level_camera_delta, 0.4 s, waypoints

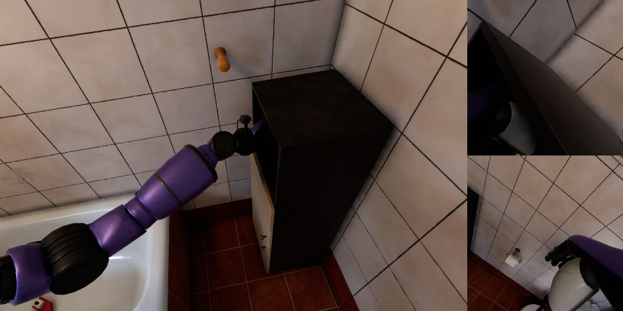R 69 185 -209, 0 100 0, 99 0 17, 168, tips 26 -19 216, 37 182 218, 7 183 219, -22 184 213, -49 181 180. L 247 542 586, 94 21 -26, -26 0 -97, 10, tips 26 -56 217, 28 -106 219, 12 -79 109, -17 -75 98, -39 -74 89. Camera 706, -6 73 69, 100 8 0

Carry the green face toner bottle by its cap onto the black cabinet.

R500500500 L353496457500500500490t502484495i502515495m500500500r500500499l501500500
